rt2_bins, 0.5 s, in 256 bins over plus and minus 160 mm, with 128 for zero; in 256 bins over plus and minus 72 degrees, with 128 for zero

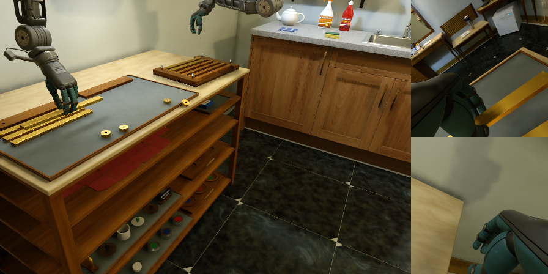R 364 -291 974, 0 0 -100, 100 0 0, 26, tips 15 27 124, 24 67 125, 6 67 125, -10 40 66. L -93 641 900, -1 2 -100, 96 29 -1, 17, tips 15 -31 124, 23 -63 125, 6 -63 125, -10 -41 59. Base. Camera -983 887 1295, 62 -60 -50, -67 -74 5

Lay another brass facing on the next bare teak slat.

0 128 128 128 128 128 128 186 128 128 128 128 128 128 128 128 128 128 128 128 157 42 134 128 127 127 247 128 128 128 128 128 128 128 128 128 128 127 127 128 128 128
